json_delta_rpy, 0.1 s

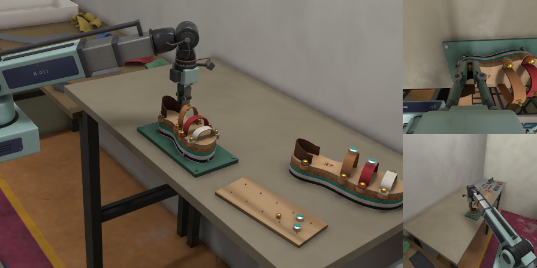R 542 -336 95, 0 0 -100, 0 -100 0, 12. Base. Camera -331 -1505 795, 56 68 -48, 80 -60 7

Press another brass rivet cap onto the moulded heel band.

{"arm": {"grip": 0.00}}
